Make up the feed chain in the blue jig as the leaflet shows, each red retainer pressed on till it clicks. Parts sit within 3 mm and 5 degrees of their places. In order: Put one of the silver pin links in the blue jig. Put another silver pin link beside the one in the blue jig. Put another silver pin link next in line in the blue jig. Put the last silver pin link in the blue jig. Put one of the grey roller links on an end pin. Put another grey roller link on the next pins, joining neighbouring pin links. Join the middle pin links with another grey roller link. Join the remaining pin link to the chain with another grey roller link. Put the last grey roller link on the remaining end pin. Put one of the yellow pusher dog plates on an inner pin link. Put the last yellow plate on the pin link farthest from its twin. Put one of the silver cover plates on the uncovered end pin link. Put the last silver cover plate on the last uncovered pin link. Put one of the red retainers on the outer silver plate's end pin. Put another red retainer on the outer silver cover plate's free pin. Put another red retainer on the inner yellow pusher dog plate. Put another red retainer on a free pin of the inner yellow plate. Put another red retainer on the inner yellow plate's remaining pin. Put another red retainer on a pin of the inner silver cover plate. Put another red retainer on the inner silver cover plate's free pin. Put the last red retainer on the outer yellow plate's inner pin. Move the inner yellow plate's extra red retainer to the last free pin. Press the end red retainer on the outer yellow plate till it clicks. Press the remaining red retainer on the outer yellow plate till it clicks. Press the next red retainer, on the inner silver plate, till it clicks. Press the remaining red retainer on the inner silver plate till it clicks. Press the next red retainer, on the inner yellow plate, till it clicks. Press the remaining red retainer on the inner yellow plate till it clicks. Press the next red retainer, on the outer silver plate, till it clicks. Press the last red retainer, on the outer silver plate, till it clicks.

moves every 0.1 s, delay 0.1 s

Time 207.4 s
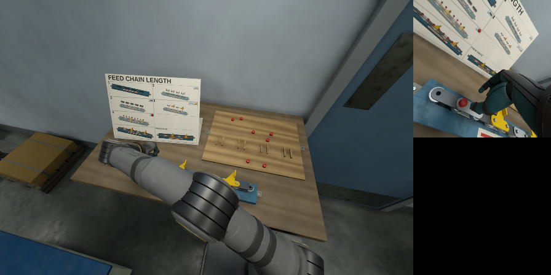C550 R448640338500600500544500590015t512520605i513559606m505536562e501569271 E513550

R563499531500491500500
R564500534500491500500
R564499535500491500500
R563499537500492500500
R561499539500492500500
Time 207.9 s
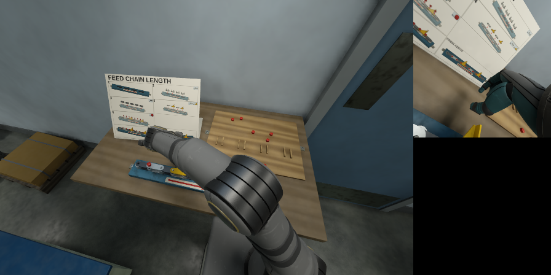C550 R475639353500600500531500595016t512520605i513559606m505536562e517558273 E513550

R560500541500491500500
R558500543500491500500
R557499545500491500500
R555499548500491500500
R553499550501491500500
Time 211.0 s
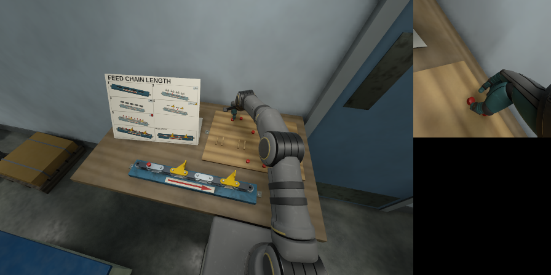C550 R536651412500600500496500600016t512520605i513559606m505536562e547585310 E513550

R500513497
R500510498t501504500i500496500
R500506499t501507500i500494500
R501503500t500506500i500494500
R501501500t500506500i500493500
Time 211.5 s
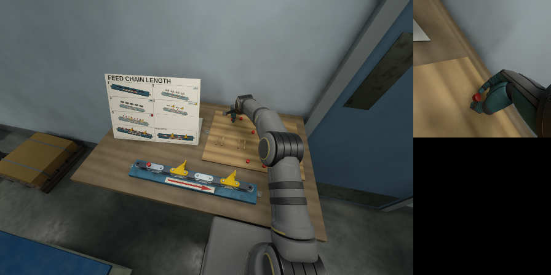C550 R536655411500600500496500600011t513523605i513557606m505536562e547585310 E513550

Rt499505500i500493500
Rt500506500i501493500
Rt501504498i501495498
Rt501508497i501491496m500500498
Rt501509497i501490496m500500497
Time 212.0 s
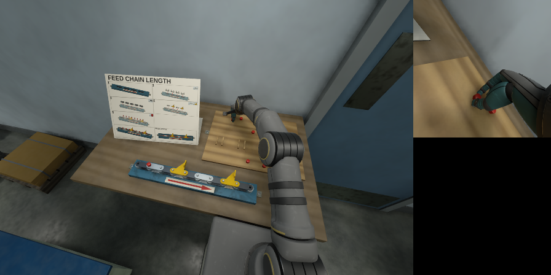C550 R536655411500600500496500600004t512527605i513552607m505536562e547586310 E513550

Rt501511497
Rt501510497m500500497
hold
hold
R497495497500501501500m500500497
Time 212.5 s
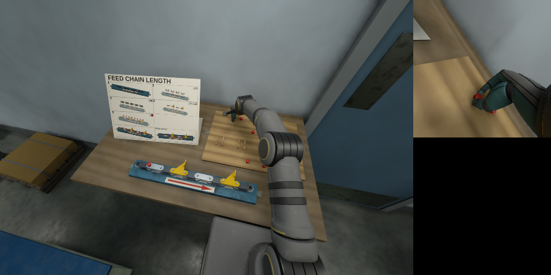C550 R536656411500600500496500600003t513528605i513550605m505537558e547586310 E513550

R493490493500502501500
R485479485500504500500
R478472477500506500500m500500498
R469466468500509500500
R462466462500511500500
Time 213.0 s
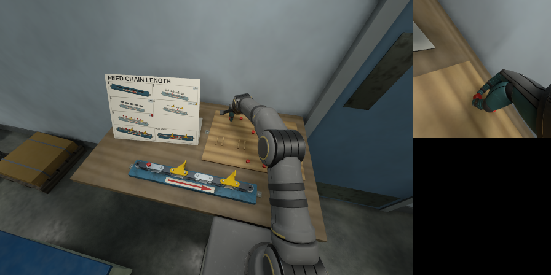C550 R531650407500600500500500600003t513528604i513551606m506537555e544579307 E513550

R458473458500512500500m500501498
R456481457499513500500
R456490456499513500500
R456495456499513500500
R456499456500513500500
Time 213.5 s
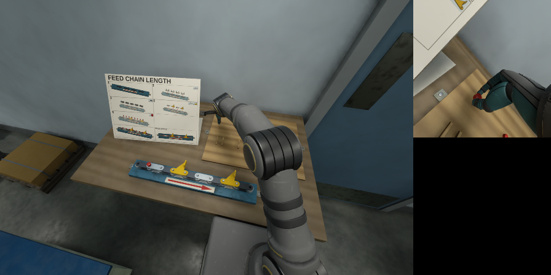C550 R514640390499600500517500599004t513528604i513551606m506538553e530564293 E513550

R456500457499512500500
R456500457499512500500
R456500456499512499500
R456499456500513499500
R456499457500513500500
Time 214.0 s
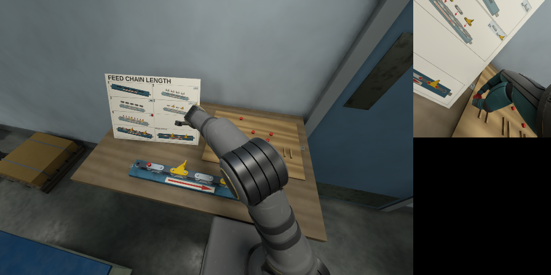C550 R495640372499600500534500594004t513528604i513551606m506538553e518560281 E513550

R456499457500513500500
R456500457499513500500
R456500456499512500500
R456500456499512500500
R456500457500512500500
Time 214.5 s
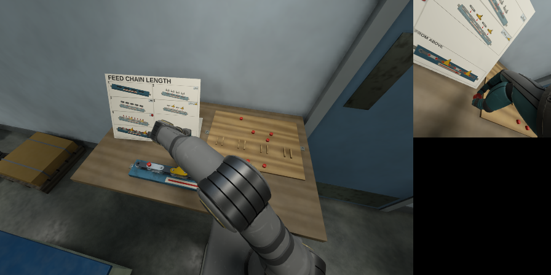C550 R475641353500600500551500586004t513528604i513551606m506538553e509562273 E513550

R457500458500512500500
R462501462500511500500
R468502468499509500500
R477505477499507500500
R485506485499505500500
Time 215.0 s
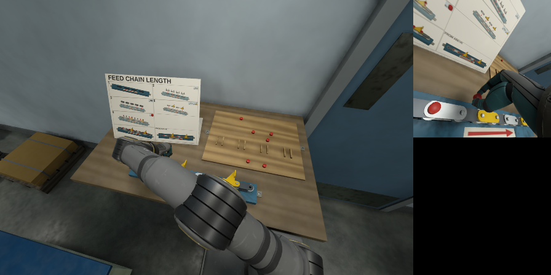C550 R458641337500600501564500577004t513528604i513551606m506538553e501567268 E513550

R493505492
hold
hold
hold
hold
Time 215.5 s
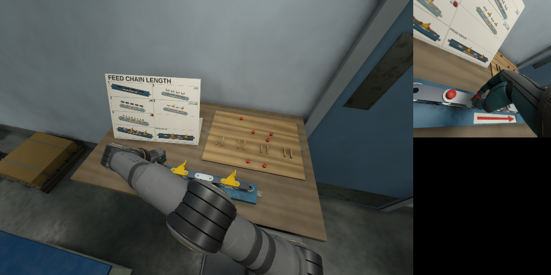C550 R454643332500600500567500574004t513528604i513551606m506538553e499570267 E513550

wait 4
R501499501
hold
hold
hold
R501501501
R501502501
R501504501
R501505500
R501506500
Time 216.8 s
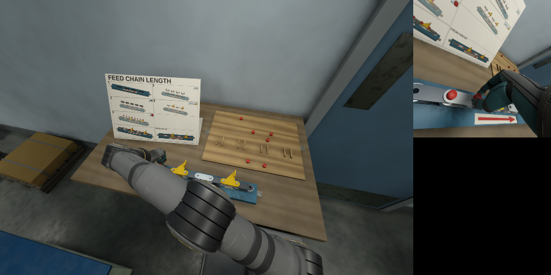C550 R454644333500600500567500574004t513528604i513551606m506538553e498570268 E513550

R501505500
R501504500
hold
hold
hold
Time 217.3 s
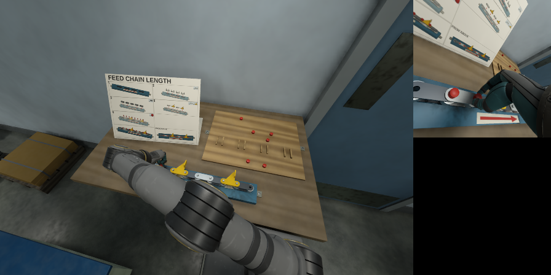C550 R454646333500600500568500574004t513528604i513551606m506538553e498571268 E513550

R501500500
R500501500
hold
Rt500507498i501493498
R501499500t500502499i500497499
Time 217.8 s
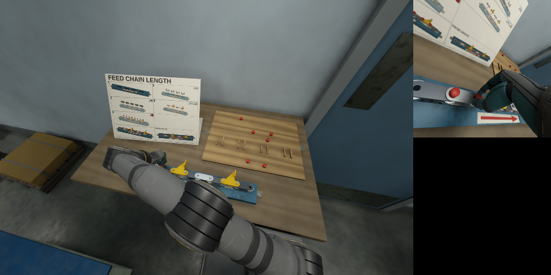C550 R454646332500600500568500574004t512528604i513551606m506538553e498571268 E513550

Rt500499500i500501500
R501498500t501499500i500501500
Rt501498500i500502500
Rt501498500i500502500
Rt500495500i500505500m500500501
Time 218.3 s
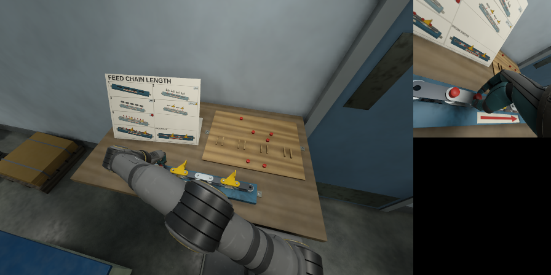C550 R454646332500600500567500574007t513526604i513553606m506538552e498571268 E513550

Rm500500502
Rm500499506
Rm500500505
R501497501m500500505
R502491501m500500502
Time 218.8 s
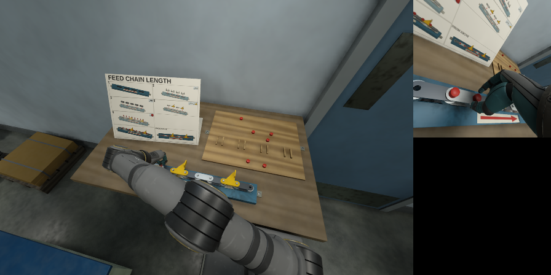C550 R454646332500600500567500574014t513521604i513558606m506537558e498571268 E513550

R505485504t500498500i500501499m500500502
R510481508500499500500m500500502
R520483517500497500500t500498500
R531489527500495500500i500501500
R542495536500493500500m500500501
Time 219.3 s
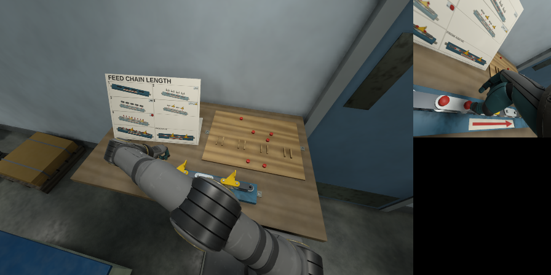C550 R457640336500600500566500575016t512519604i513559605m506537561e500568268 E513550

R549498542500492500500
R554499545501492500500
R555499546501492500500m500500501
R556499547500491500500
R556499547500491500500
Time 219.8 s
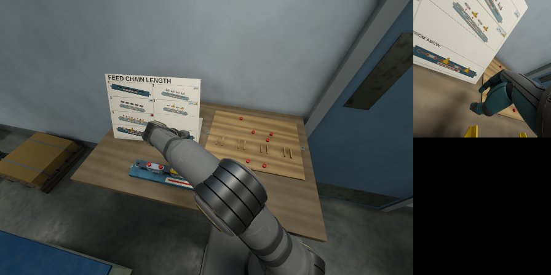C550 R478639354500600500557500582016t512519604i513559605m506537562e509563272 E513550

R556500548500491500500
R556499547501492500500
R555499547501492500500
R556499547501491500500
R556499548500491500500
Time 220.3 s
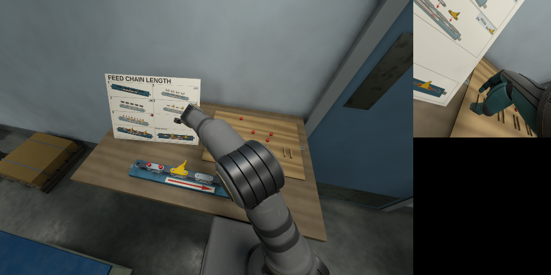C550 R502638374500600500547500588016t512519604i513559605m506537562e518561281 E513550

R556500548500491500500
R556499547500491501500
R556500547501491501500
R556501547501491501500
R556504547501492500500
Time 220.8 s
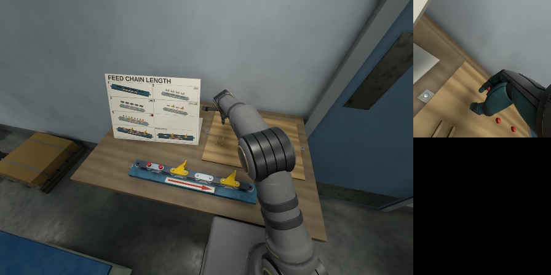C550 R525638394500600499535501594016t512519604i513559605m506537562e529565293 E513550

R554512545501492500500
R549523541501493500500
R540528533501494500500
R529527524501495500500
R518519515
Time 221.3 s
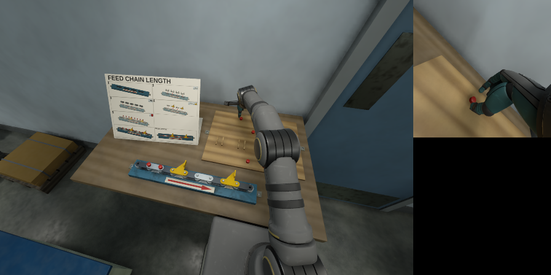C550 R545646411500600499525500597016t512519604i513559605m506537562e542580307 E513550

hold
hold
hold
hold
hold
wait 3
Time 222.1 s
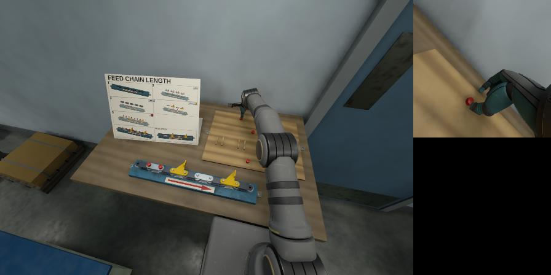C550 R548650414500600500523500597016t512519604i513559605m506537562e545586310 E513550

hold
R500500499
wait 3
R500502498
R500505498499500501500
R500510497
R501513497
R500513498
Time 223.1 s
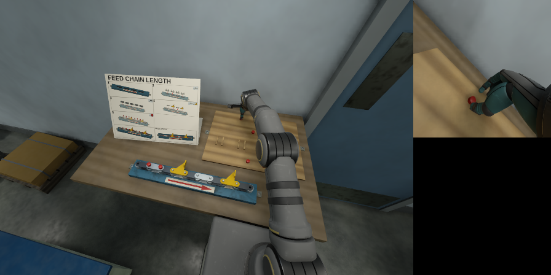C550 R548651413500600500523500597016t512519604i513559605m506537562e545586310 E513550

R500510499t500503500i500498500
Rt500505500i500496500
R501503500t500505500
Rt500505500i500496500
Rt500504500i500496500
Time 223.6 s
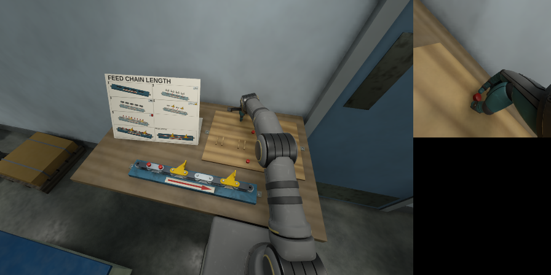C550 R547655412500600499523501597011t513523604i513556605m506537562e545587311 E513550

Rt500504500i500496500
Rt500504500i500496500
Rt500501500i500499500
Rt500504499i500496499m500500499
Rt501507498i501494498m500500497
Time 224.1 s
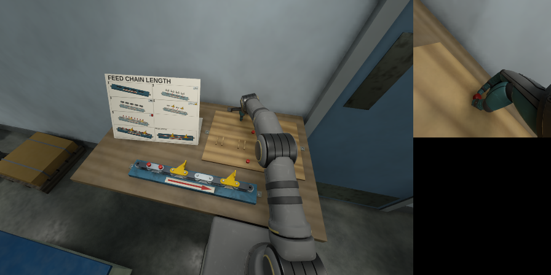C550 R547655413500600499523501597006t513527605i513553606m506537562e545588311 E513550

hold
Rt500508498i501492498m500500497
Rm500500497
R499497497
R496493494t501508498m500500497
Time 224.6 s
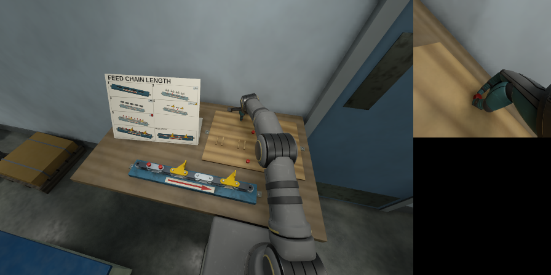C550 R547655412500600499523501597004t512528605i513552605m506537558e545587311 E513550

R489484488
R482475480500502500500m500500498
R473468471500503500500m500500498
R465465463500504500500
R460469458500504500500m500500498
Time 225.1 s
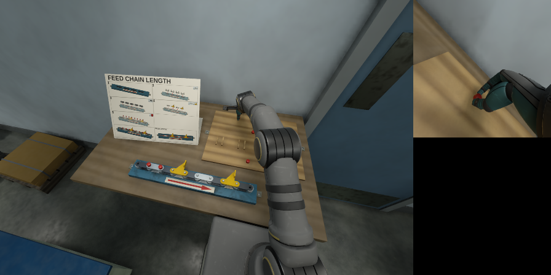C550 R540647405500600500524500597004t513528605i513552605m506537555e541578306 E513550

R457477455500504500500
R456487453499504500500
R456494453499504500500
R456498453499504500500
R456499454499504500500
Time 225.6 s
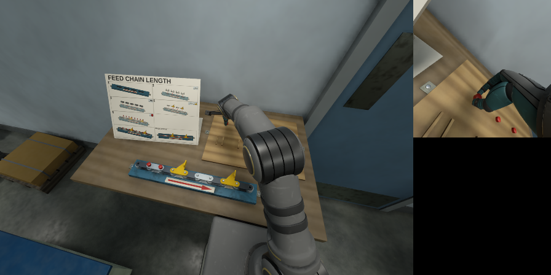C550 R522640387500600500530500595004t513528605i513552605m506537553e530563291 E513550

R456500454499504500500
R456500454499504500500
R456500454499505500500
R456500454500505500500
R456500454500504500500
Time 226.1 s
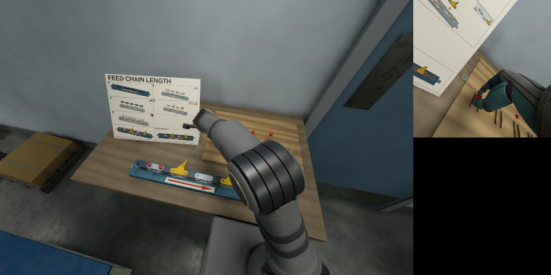C550 R502640365500600500537500593004t513528605i513552605m506537553e521556275 E513550

R457500454500504500500
R457499454499504500500
R457499455499504500500
R456500455499504500500
R457500455499504500500
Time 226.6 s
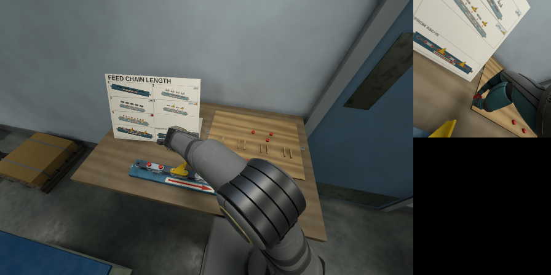C550 R482641346500600500541500591004t513528605i513552605m506537553e516556267 E513550

R460501457500504500500
R465502462500504500500
R472503470
R480505479499502500500
R489505487
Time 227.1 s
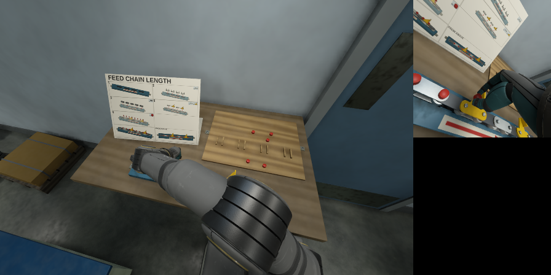C550 R468641332500600501546500589004t513528605i513552605m506537553e512557263 E513550

hold
R499501499
hold
hold
hold
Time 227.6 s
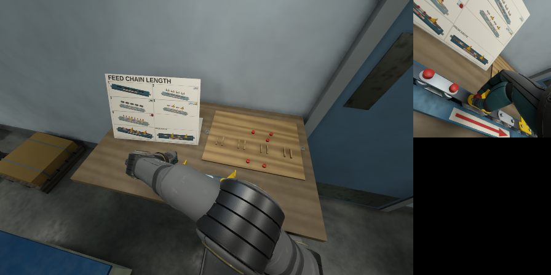C550 R466643329500600500546500589004t513528605i513552605m506537553e511558262 E513550

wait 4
R502499501
hold
hold
R502500501
R501501501
R501503501
R501505501
R501506501
R501506501
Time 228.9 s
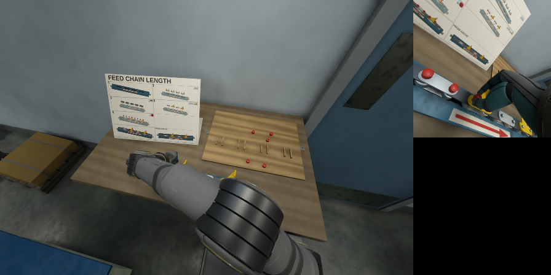C550 R466643330500600500546500589004t513528605i513552605m506537553e510558262 E513550

R501505501
R501504500
hold
hold
hold
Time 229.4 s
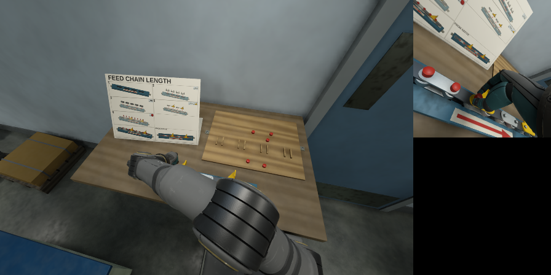C550 R466645330500600500546500589002t513530604i513551605m506537553e509559263 E513550

Ri501496499
hold
Ri500499500m500500501
hold
Rt500498500i500503500m500500502
Rt499490501i499510501m499499506
Rt499486502i498514502m499499504
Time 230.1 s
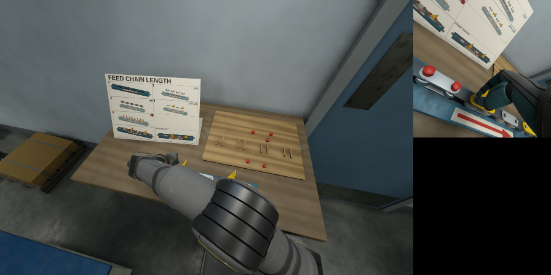C550 R466646330500600500546500589000t513533603i514546604m506537555e509559263 E513550

Rt500487501i499511501
Rm500500502
Rt500496500
Ri500501500
Rm500500502
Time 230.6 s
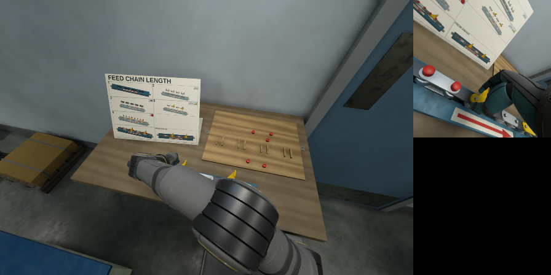C550 R466646330500600500546500589017t513518604i513559605m505536561e509559263 E513550

hold
Rm500500502
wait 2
R506495503500501500500
R511489507500503500500
R522480514500505500500
R531474520500507500500
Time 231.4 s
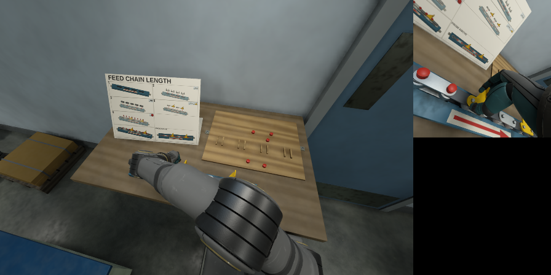C550 R468644331500600500548500588017t513518605i513559605m505536562e510558263 E513550

R542477527500510500500
R551484531500512500500
R555492534500513500500
R557496535500514500500
R557498535500514500500
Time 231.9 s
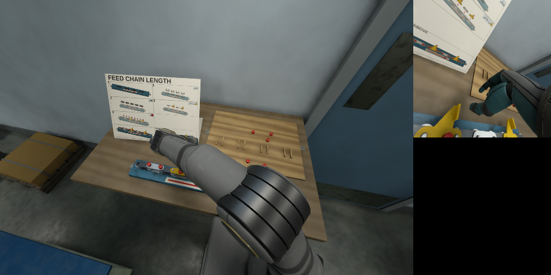C550 R486636343500600500561500580017t513518605i513559605m505536562e517555265 E513550

R557499535500514499500
R557499536500513500500
R558500536500513500500
R558500536501514500500
R558500535501514500500
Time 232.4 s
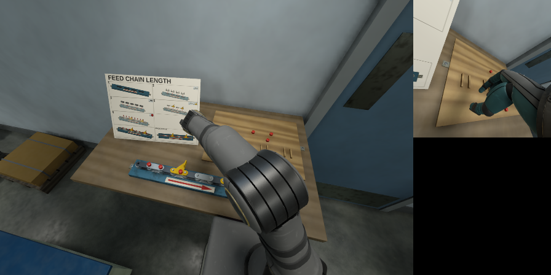C550 R510636358500600499575501566017t513518605i513559605m505536562e519556272 E513550

R557499535501514500500
R557499535500513500500
R557500535500513500500
R557503535500514500500
R557511535501514500500
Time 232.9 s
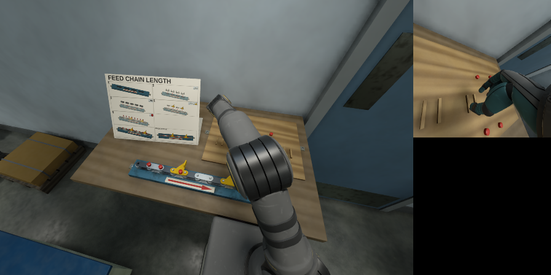C550 R535635373500600499587501549017t513518605i513559605m505536562e522560283 E513550

R556520535501513500500
R552529532501512500500
R545533527500510500500
R533530520500508500500
R522522513501505500500
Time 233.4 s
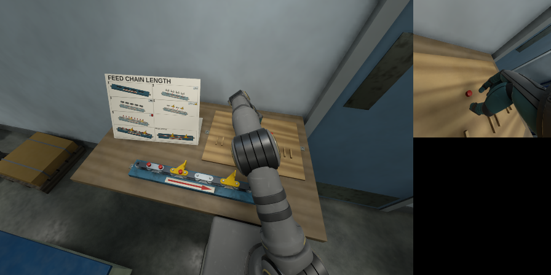C550 R556645386500600499595501532017t513518605i513559605m505536562e526573299 E513550

R512512507
R506505503
hold
hold
hold
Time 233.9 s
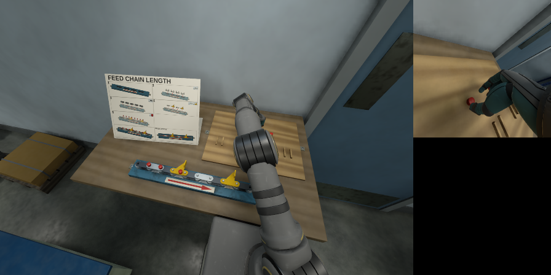C550 R560650389500600500596500529017t513518605i513559605m505536562e529578304 E513550

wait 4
R500499499
hold
hold
hold
R500503499
R500506499
R499510499
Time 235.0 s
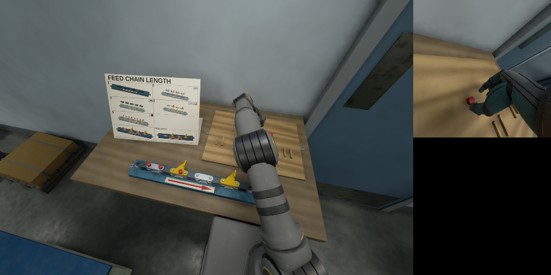C550 R560650388500600500596500529017t513518605i513559605m505536562e529578304 E513550

R499513499
R499512499
R500510499t500503500i500499500
Rt500505500i500496500
R501504500t500505500
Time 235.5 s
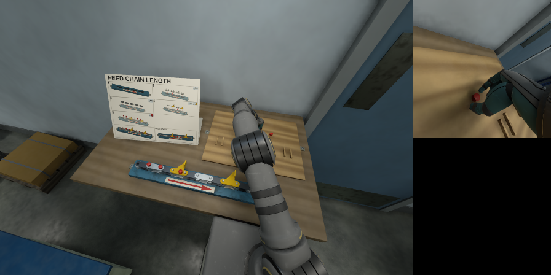C550 R559655388500600500596500529015t513520605i513559605m505536562e528580304 E513550

Rt500505500i500496500
Rt500504500i500496500
Rt500504500i500496500
Rt500504500i500496500
Rt500505500i500496500
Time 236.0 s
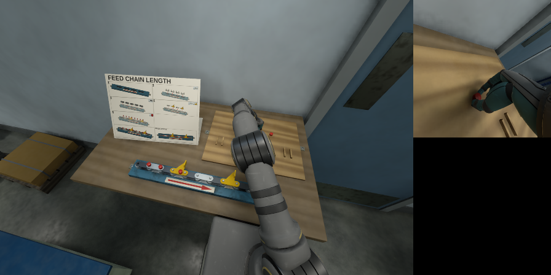C550 R559655388500600500596500529006t513526605i513553605m505536562e528580305 E513550

Rt500501500i500499500
Rt500505498i500495498m500501499
Rt500508497i501492497m500500497
hold
Rm500500497
